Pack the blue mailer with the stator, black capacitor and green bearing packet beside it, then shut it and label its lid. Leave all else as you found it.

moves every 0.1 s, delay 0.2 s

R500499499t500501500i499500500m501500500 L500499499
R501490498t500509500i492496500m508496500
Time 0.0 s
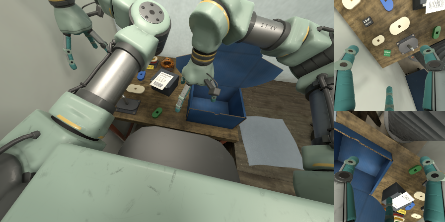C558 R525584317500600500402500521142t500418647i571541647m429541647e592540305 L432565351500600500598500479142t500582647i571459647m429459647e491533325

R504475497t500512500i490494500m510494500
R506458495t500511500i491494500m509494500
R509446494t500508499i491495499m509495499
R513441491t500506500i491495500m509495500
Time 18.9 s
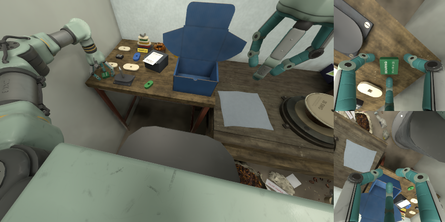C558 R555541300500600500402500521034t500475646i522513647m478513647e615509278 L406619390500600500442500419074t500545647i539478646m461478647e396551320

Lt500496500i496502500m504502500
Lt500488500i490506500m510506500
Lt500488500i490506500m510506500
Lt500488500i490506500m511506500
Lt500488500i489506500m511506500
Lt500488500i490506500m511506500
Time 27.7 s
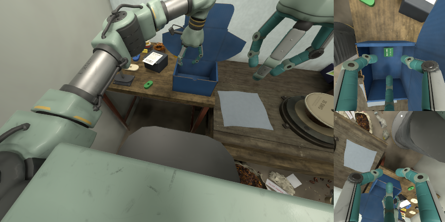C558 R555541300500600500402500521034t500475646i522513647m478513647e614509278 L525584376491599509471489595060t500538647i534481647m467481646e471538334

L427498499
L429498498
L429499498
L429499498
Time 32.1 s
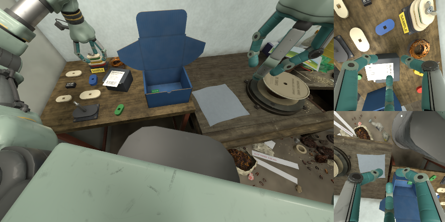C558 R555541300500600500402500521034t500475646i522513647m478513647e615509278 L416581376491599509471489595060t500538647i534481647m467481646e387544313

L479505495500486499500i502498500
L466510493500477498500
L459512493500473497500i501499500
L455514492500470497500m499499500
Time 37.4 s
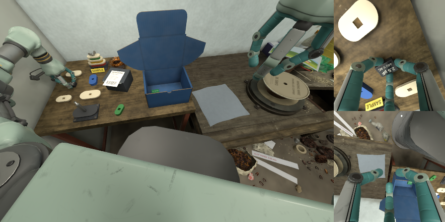C558 R555541300500600500402500521034t500475646i522513647m478513647e616510278 L361617368500600499401500489031t500521646i521489646m478488646e376557299

L533452488500496500500m514506494
L549461483499494500500
L561472480498492500500
L568479478497491500500e498490494
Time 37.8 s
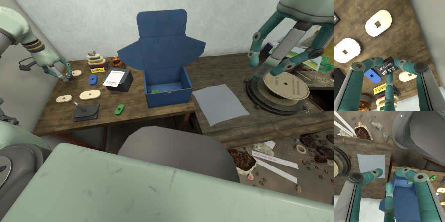C558 R555541300500600500402500521034t500475646i522513647m478513647e616510278 L370600365500600500401500485030t500521646i521488646m478488646e373551295

L570482477497491500500e500489498
L570482477498491499500
L570482477498491499500t500492497i485506494m515505494
L571482477497491499500
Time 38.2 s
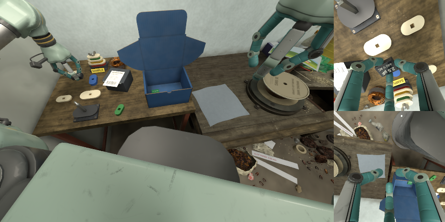C558 R555541300500600500402500521034t500475646i522513647m478513647e616510278 L394594357499600497403498475030t500521646i521488646m478488646e371547293

L572483478497491500500
L572484481497491500500
L572486483498491500500
L573487485498491499500
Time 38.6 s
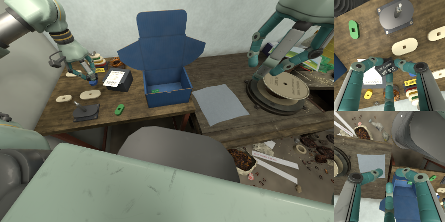C558 R555541300500600500402500521034t500475646i522513647m478513647e616510278 L416589351499600495406498465031t500521646i521488647m479488646e374544297

L573489487498491499500t500493497i484505493
L574490490498491499500
L574492493498491500500
L574493495498491500500
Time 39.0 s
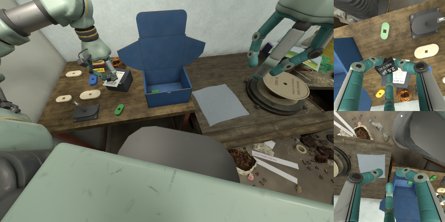C558 R555541300500600500402500521034t500475646i522513647m478513647e615510278 L442585345500600493411497455031t500521646i521488647m479488646e383537308

L574494496498491500500
L574495497498491499500
L572496497498491499500
L570498497498491500500
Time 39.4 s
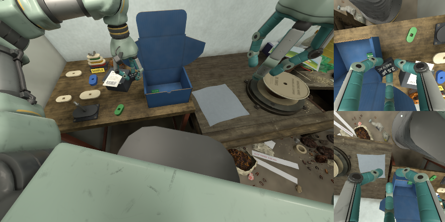C558 R555541300500600500402500521034t500475646i522513647m478513647e615509278 L468583344501600490416495446031t500520646i521488647m479488646e401530321

L561503497499493500500
L544512498500495500500
L526517498500497499500m515505493
L510513498
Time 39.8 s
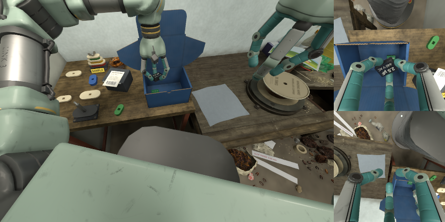C558 R555541300500600500402500521034t500475646i522513647m478513647e615509278 L494584343501599488423493437031t500520646i521488647m479488646e425526331

hold
hold
hold
Lt500494498m516504494
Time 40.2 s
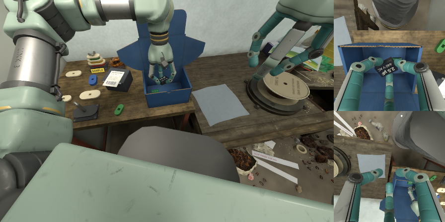C558 R555541300500600500402500521034t500475646i522513647m478513647e615509278 L497587342502599488423494436031t500520646i521488647m478488646e427528332

hold
hold
L499499500
L498499500
hold
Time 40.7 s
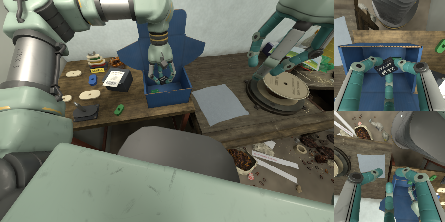C558 R555541300500600500402500521034t500475646i522513647m478513647e615509278 L497587343502599488423494436031t500520646i521488647m479487646e427528332

L499499499
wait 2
L500513499
L499528500e501526506
L499543499
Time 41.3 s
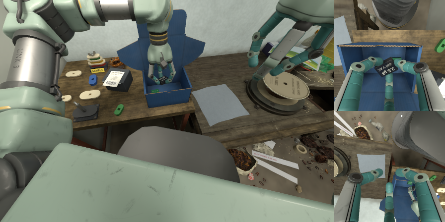C558 R555541300500600500402500521034t500475646i522513647m478513647e615509278 L496588343502599488423494436031t500520646i521488647m479487646e427529332

L499546499t500495498i484504493
L500545499
L500541499
L500532499
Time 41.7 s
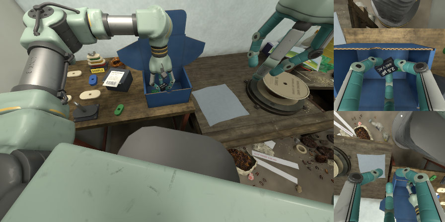C558 R555541300500600500402500521034t500475646i522513647m478513647e615510278 L496600343502599488423494436031t500520646i521488647m479487646e427538334

L500523499
L499516499
L499513499
L499508499i483505493
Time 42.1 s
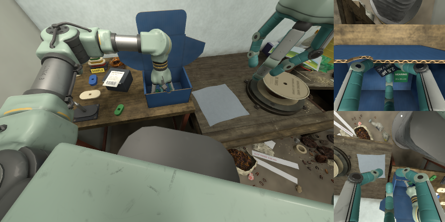C558 R555541300500600500402500521034t500475646i522513647m478513647e615510278 L496614343502599488423494436031t500520646i521487646m479487646e427548334

L500503499
L500499499
Lt500496499
hold
